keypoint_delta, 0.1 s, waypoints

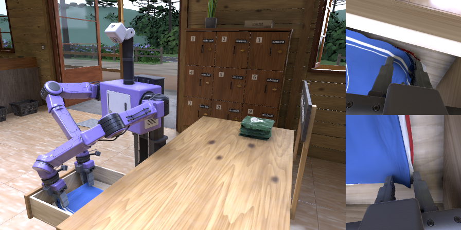R -425 715 1106, 14 99 -8, -88 16 44, 34. L -490 716 940, 21 97 8, -89 15 43, 34. Base. Camera 1414, 1 29 96, 100 -2 0

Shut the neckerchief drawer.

R496497502503499498495500503 L492498505495501501503499497 B500500500
